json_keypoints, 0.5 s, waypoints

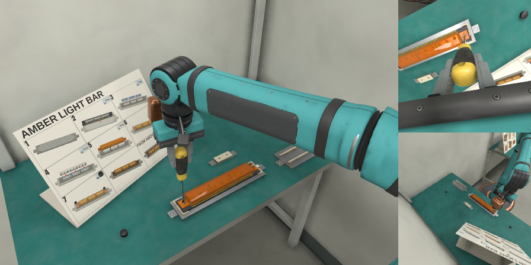R 500 97 195, 0 0 -100, 23 97 0, 31. Camera 26 399 732, 62 -47 -63, -61 -79 -1
{"arm": {"points": [500.4, 97.1, 314.5, 494.0, 72.3, 194.5, 506.0, 122.0, 194.5]}}

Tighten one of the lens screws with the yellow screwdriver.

{"arm": {"points": [499.1, 96.6, 313.4, 478.1, 94.0, 193.5, 519.4, 99.6, 193.3]}}
